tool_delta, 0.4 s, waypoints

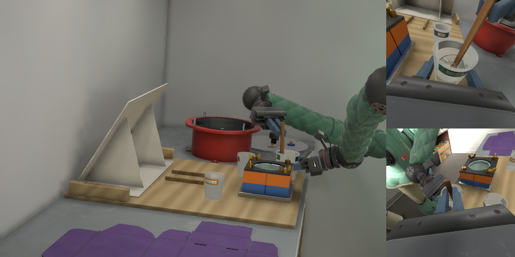R 311 423 2039, 35 36 -86, -93 -1 -37, 11. L 329 525 1995, -89 32 31, 33 0 94, 67. Base. Camera 576, 1 21 98, 100 -7 0

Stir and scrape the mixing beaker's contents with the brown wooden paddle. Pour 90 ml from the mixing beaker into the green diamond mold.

R519471545500499500489 L501499498500500500497 B500500501
